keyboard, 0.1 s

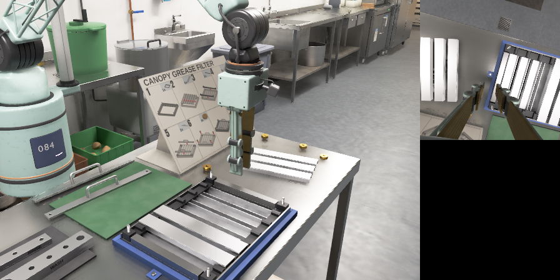R 78 458 886, -1 100 -1, -50 -2 -87, 36. Base. Camera 1422, 0 41 91, 100 0 0

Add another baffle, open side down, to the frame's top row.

> d13 w20 q1
